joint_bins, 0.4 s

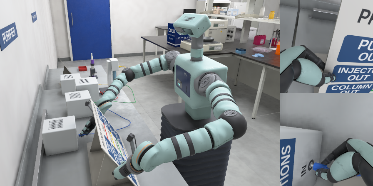R joints 73 28 -82 67 -141 47 2, 647 -12 902, 67 68 -30, 4 -44 -90, 1, tips 14 30 105, 13 50 105, 6 37 54. L joints 44 86 -52 80 -67 61 -164, 497 404 1002, -12 -82 -56, -82 -24 52, 0, tips 13 -35 105, 14 -45 105, 6 -38 53. Torso joints 296. Base. Camera 585 1053 1582, -22 -89 -39, -97 23 1

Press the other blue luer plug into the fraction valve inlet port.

129 123 129 117 136 125 120 0 130 144 116 132 113 116 128 129 128 129 127 128 127 127 129 128 0 128 128 128 128 128 128 128 128 128 128 128 128 128
